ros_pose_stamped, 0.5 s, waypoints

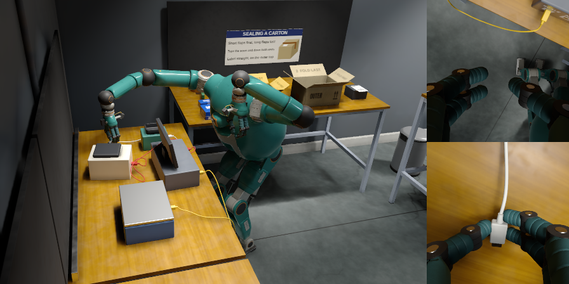R 654 -246 47, -5 3 -100, -14 99 4, 11, tips 0 -14 145, 12 13 146, -12 15 146. L 358 364 278, 1 1 -100, 0 -100 -1, 22, tips 0 21 145, 12 -19 146, -12 -19 147. Base. Camera 1342 1477 1050, -54 -69 -48, -80 60 4
right_pose: {position: {x: 0.6541, y: -0.2463, z: 0.0473}, orientation: {x: 0.069, y: -0.997, z: -0.017, w: 0.024}}
right_gripper: {position: 0.0108}
right_thumb: {thumb_x: 0.0000, thumb_y: -0.0143, thumb_z: 0.1445}
right_index: {index_x: 0.0115, index_y: 0.0126, index_z: 0.1458}
right_middle: {middle_x: -0.0115, middle_y: 0.0145, middle_z: 0.1465}
left_pose: {position: {x: 0.3582, y: 0.3644, z: 0.2784}, orientation: {x: -1.000, y: 0.000, z: -0.004, w: 0.003}}
left_gripper: {position: 0.0223}
left_thumb: {thumb_x: 0.0000, thumb_y: 0.0205, thumb_z: 0.1454}
left_index: {index_x: 0.0115, index_y: -0.0188, index_z: 0.1463}
left_middle: {middle_x: -0.0115, middle_y: -0.0189, middle_z: 0.1466}
base: {forward: 0.0000, left: 0.0000, turn_left: 0.000}

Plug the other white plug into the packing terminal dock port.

right_pose: {position: {x: 0.5173, y: -0.2718, z: 0.0963}, orientation: {x: 0.025, y: -1.000, z: -0.003, w: 0.015}}
right_gripper: {position: 0.0000}
right_thumb: {thumb_x: 0.0000, thumb_y: -0.0041, thumb_z: 0.1406}
right_index: {index_x: 0.0115, index_y: 0.0060, index_z: 0.1425}
right_middle: {middle_x: -0.0115, middle_y: 0.0050, middle_z: 0.1431}
left_pose: {position: {x: 0.3575, y: 0.3641, z: 0.2786}, orientation: {x: -1.000, y: 0.000, z: -0.005, w: 0.003}}
left_thumb: {thumb_x: 0.0000, thumb_y: 0.0202, thumb_z: 0.1454}
left_index: {index_x: 0.0115, index_y: -0.0189, index_z: 0.1463}
left_middle: {middle_x: -0.0115, middle_y: -0.0192, middle_z: 0.1470}
base: {forward: -0.0002, left: 0.0000, turn_left: 0.000}
